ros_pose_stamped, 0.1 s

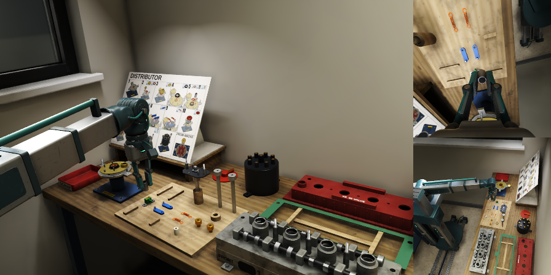R 174 -663 111, 0 0 -100, 23 97 0, 16. Base. Camera -609 -66 587, 62 -71 -34, -77 -63 -8
pose: {position: {x: 0.1741, y: -0.6630, z: 0.1106}, orientation: {x: -0.118, y: -0.993, z: 0.002, w: 0.000}}
gripper: {position: 0.0165}
base: {forward: 0.0000, left: 0.0000, turn_left: 0.000}

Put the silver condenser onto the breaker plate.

pose: {position: {x: 0.2435, y: -0.6869, z: 0.1386}, orientation: {x: -0.074, y: -0.997, z: 0.002, w: 0.000}}
gripper: {position: 0.0092}
